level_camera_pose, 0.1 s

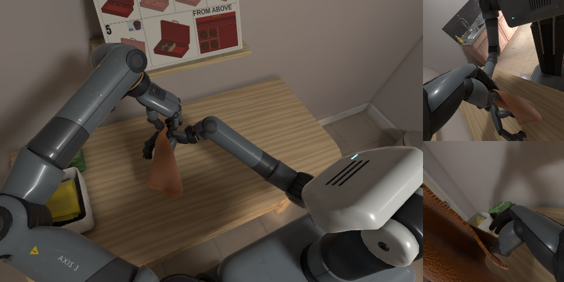R -115 802 492, -51 41 -75, -83 1 56, 28, tips 17 25 123, 26 69 124, 6 69 124, -15 69 121. L -65 596 457, 0 100 0, -100 0 5, 0, tips 18 -43 122, 24 -57 125, 6 -54 124, -13 -50 121. Base. Camera 1757, 8 81 58, 100 -10 0
R471700373449541425417501556028t500500500i500500500m500500500r500500500 L484649364500600500400500505000t500500500i500500500m500500500r500500500 B500500500

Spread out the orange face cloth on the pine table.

R470701372450541424417501555028 Lt504470483i498521491m500508496
